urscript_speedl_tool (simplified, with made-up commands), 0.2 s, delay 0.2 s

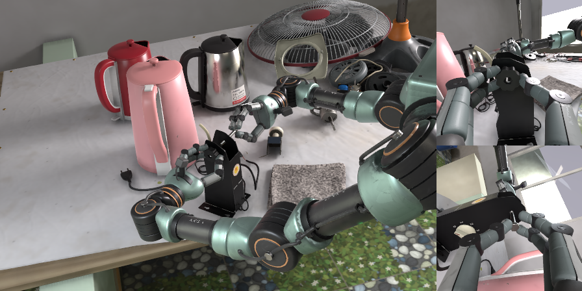R -22 823 1190, -61 -2 -79, -19 -97 17, 6, tips 0 -4 143, 12 22 147, -12 17 146. L -91 820 1095, 54 -3 84, 83 18 -52, 24, tips 0 21 145, 12 -21 146, -12 -20 146. Camera 1004, -5 58 81, 100 9 0

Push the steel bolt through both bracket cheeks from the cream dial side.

right: speedl(in_tool([-0.014, -0.006, 0.004, -0.12, 0.03, -1.35]), a=5)
right: rq_move(255)
right: set_thumb([0.000, 0.000, 0.000])
right: set_index([0.000, 0.000, 0.000])
right: set_middle([0.000, 0.000, 0.000])
left: speedl(in_tool([0.000, 0.000, 0.000, 0.00, 0.00, 0.00]), a=5)
left: rq_move(236)
left: set_thumb([0.000, 0.000, 0.000])
left: set_index([0.000, 0.000, 0.000])
left: set_middle([0.000, 0.000, 0.000])
